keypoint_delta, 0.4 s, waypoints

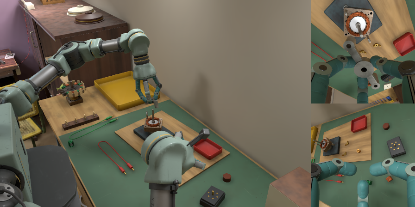R 61 561 653, 25 66 71, 7 72 -69, 24, tips 0 -20 133, 17 10 132, -17 10 132. L -44 598 1056, 17 96 -23, 86 -3 51, 24, tips 0 21 146, 16 -10 146, -17 -11 145. Base. Camera 804, -2 51 86, 100 4 0

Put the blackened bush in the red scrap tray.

R516491579389462521407479535t500500500i500500500m500500500 L457500502550432406573444430t500473485i467520473m529520477 B500500500
